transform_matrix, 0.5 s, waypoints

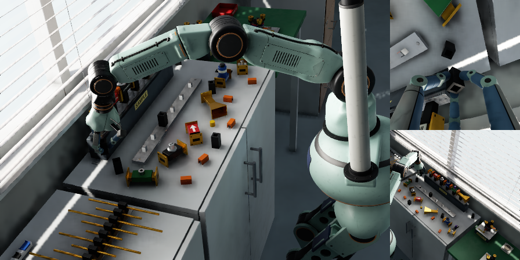R 636 297 91, 22 -4 -97, 82 55 16, 23, tips 0 -18 145, 16 9 146, -19 9 145. Base. Camera -125 1326 1002, 33 -74 -58, -93 -35 -9
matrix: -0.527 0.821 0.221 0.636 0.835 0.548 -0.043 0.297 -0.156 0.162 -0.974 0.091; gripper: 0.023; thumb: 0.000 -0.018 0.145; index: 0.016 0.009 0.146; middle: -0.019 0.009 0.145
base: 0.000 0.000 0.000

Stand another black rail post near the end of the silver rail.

matrix: -0.061 0.984 0.166 0.556 0.985 0.086 -0.149 0.220 -0.162 0.155 -0.975 0.101; gripper: 0.008; thumb: 0.000 -0.011 0.142; index: 0.003 0.003 0.139; middle: -0.007 0.005 0.140
